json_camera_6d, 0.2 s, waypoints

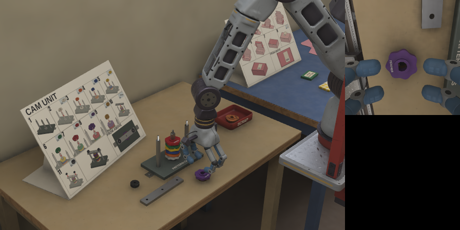R 94 158 1587, 0 87 49, -71 -35 61, 47, tips 19 -32 130, 18 31 130, -18 31 130, -18 -32 131. Base. Camera 1746, 1 -87 -49
{"arm": {"position": [0.094, 0.158, 1.587], "rotation": [-0.704, 0.344, -0.622, -0.710, -0.346, 0.613], "gripper": 0.047, "thumb": [0.019, -0.032, 0.130], "index": [0.018, 0.031, 0.130], "middle": [-0.018, 0.031, 0.130], "ring": [-0.018, -0.032, 0.131]}, "base": [0.000, 0.000, 0.000]}

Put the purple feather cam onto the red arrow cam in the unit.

{"arm": {"position": [0.095, 0.179, 1.599], "rotation": [-0.674, 0.363, -0.643, -0.738, -0.326, 0.590], "gripper": 0.047, "thumb": [0.019, -0.031, 0.130], "index": [0.018, 0.032, 0.130], "middle": [-0.018, 0.032, 0.130], "ring": [-0.018, -0.031, 0.130]}, "base": [0.000, 0.000, 0.000]}
